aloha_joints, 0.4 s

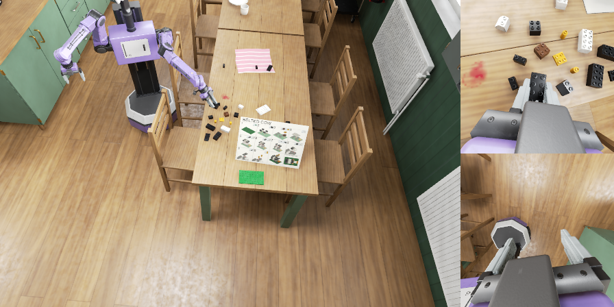R joints 164 -14 -43 105 48 -87 -22, 399 -431 959, 0 0 -100, 0 -100 0, 94. L joints 109 -13 -55 57 60 -49 31, 715 457 810, 39 42 -82, 73 -69 -1, 30. Torso joints 551. Base. Camera 2152 92 2431, -52 19 -84, 28 96 4
[1.898, -0.232, -0.967, 1.001, 1.042, -0.861, 0.535, 0.32, 2.864, -0.246, -0.759, 1.839, 0.829, -1.525, -0.385, 1.00, 0.551, 0.000, 0.000, 0.000]

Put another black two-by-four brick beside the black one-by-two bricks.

[1.831, -0.226, -0.955, 0.972, 1.031, -0.804, 0.551, 0.00, 2.864, -0.245, -0.759, 1.839, 0.829, -1.526, -0.385, 1.00, 0.551, 0.000, 0.000, 0.000]
